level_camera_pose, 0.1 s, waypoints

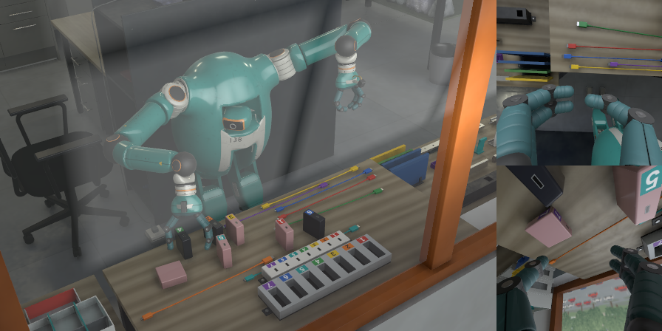R -214 1114 1267, 2 88 -47, 100 -6 -6, 93, tips 0 -56 146, 12 54 147, -12 54 147. L 321 987 1815, 8 99 -13, -85 0 -52, 14, tips 0 16 130, 12 -15 131, -12 -15 131. Base. Camera 1233, -2 55 83, 100 4 0
R446778567502588453600494494093t500500500i500500500m500500500 L580747704508599487415500448014t500500500i500500500m500500500 B500500500

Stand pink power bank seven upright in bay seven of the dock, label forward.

R445780566494590458596494471094t500499500 L580747704507599488415500448014
